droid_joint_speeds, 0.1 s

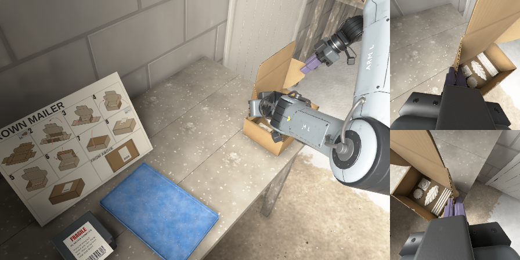R joints 20 56 -99 126 25 -45 37, 240 -112 964, 45 37 -81, 64 -77 0, 6. L joints -45 48 -20 122 -4 -17 18, 241 193 963, 54 -46 -70, -65 -76 0, 6. Torso joints 646. Base. Camera -89 857 1630, 45 -50 -74, -72 -69 3

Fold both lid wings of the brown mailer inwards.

[-1.17, -0.85, 0.57, -0.23, 2.01, -0.01, -1.37, 1.00, -0.32, -1.02, -0.30, 0.00, 1.16, -0.04, -0.72, 1.00, -0.012, 0.000, 0.000, 0.00]
